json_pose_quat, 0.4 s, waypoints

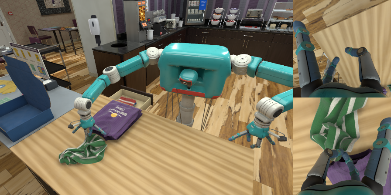R 564 -500 898, 9 0 -100, -95 -30 -8, 0, tips 0 -4 121, 96 0 108, 0 9 122, -95 0 110. L 406 347 984, -1 0 -100, 97 23 -1, 24, tips 0 19 123, 95 0 110, 0 -19 123, -96 0 108. Base. Camera 1050 69 1590, -78 -31 -55, -36 93 -2
{"right": {"position": [0.564, -0.500, 0.898], "rotation": [0.026, -0.806, 0.590, -0.037], "gripper": 0.000, "thumb": [0.000, -0.004, 0.121], "index": [0.096, 0.000, 0.108], "middle": [0.000, 0.009, 0.122], "ring": [-0.095, 0.000, 0.110]}, "left": {"position": [0.406, 0.347, 0.984], "rotation": [0.002, -0.621, -0.784, 0.003], "gripper": 0.024, "thumb": [0.000, 0.019, 0.123], "index": [0.095, 0.000, 0.110], "middle": [0.000, -0.019, 0.123], "ring": [-0.096, 0.000, 0.108]}, "base": [0.000, 0.000, 0.000]}

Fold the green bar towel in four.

{"right": {"position": [0.567, -0.500, 0.908], "rotation": [0.023, -0.809, 0.586, -0.042], "thumb": [0.000, 0.001, 0.119], "index": [0.096, 0.000, 0.109], "middle": [0.000, -0.001, 0.117], "ring": [-0.097, 0.000, 0.109]}, "left": {"position": [0.407, 0.347, 0.984], "gripper": 0.026, "index": [0.097, 0.000, 0.108]}, "base": [-0.001, 0.000, 0.000]}
